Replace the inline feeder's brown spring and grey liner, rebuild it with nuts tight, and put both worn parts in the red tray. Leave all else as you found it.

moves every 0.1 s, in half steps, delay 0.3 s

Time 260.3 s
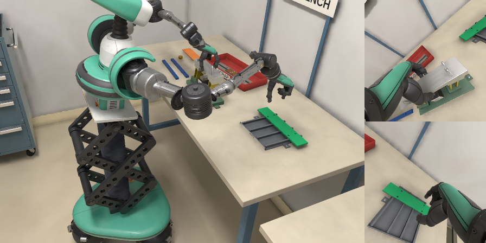C536 R602680547500600500592500540034t515513625i515580625m506544574r490540566l479539560e516644481 L537685621500600500409500459045t515484624i524424625m506424625r490457556l478458551e467637683

L497502503
L497502503
L498504501
L496506501
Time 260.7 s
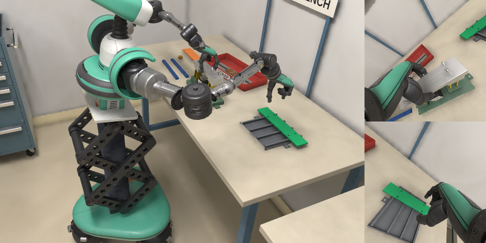C536 R602680547500600500592500540034t515513625i515580625m506544574r490540566l479539560e516644481 L537687622500600500409500459045t515484624i524424625m506424625r490457556l478458551e467638683

L499504503
L498502501
L498502501
L496502501
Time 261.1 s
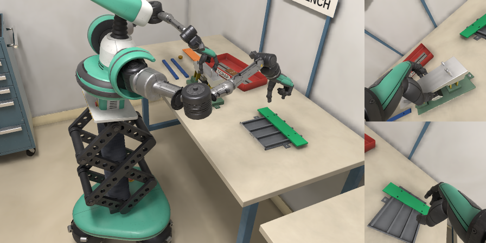C536 R602680547500600500592500540034t515513625i515580625m506544574r490540566l479539560e516644481 L536689622500600500409500459045t514484624i524424625m506424625r490457556l478458551e467639684

L498502501
L498502501
L500494500
hold
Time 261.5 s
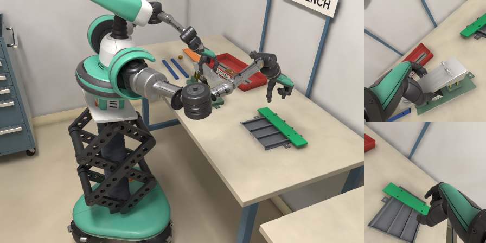C536 R602680547500600500592500540034t515513625i515580625m506544574r490540566l479539560e516644481 L536690623500600500409500459045t514484624i524424625m506424625r490457556l478458551e467639684

hold
hold
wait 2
R508508504 L499494498t504463489i498519496m500518495
R520522508 L499498498t501485498i499507499m500507499
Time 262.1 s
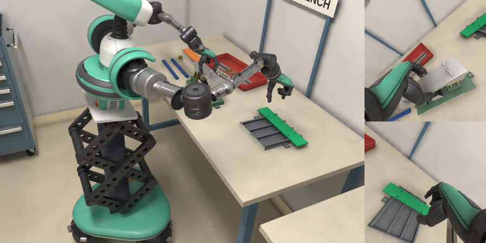C536 R602680547500600500592500540034t515513625i515580625m506544574r490540566l479539560e516644481 L536690623500600500409500459045t514484624i524424625m506424625r490457556l478458551e467639684

R535544513 Lt500501500i500499500m499500500
R544560516 L497494499t500501500m500499500
R545576518 L498484501t500501500i500498500m500499500
R540584515 L498470501t500502500i500498500m500498500
R527582509 L497458503t500505500i500496500m500496500r500500501l500500501
